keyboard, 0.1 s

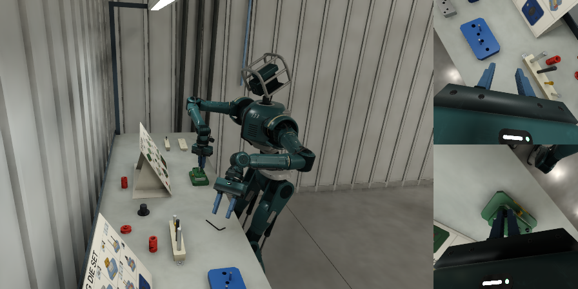R -43 749 1655, 0 100 -1, 92 -1 -39, 9. L 53 638 1005, -29 77 -56, -88 2 48, 44. Base. Camera 817, 2 35 94, 100 -6 0

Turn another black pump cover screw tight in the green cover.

R> e12 x9
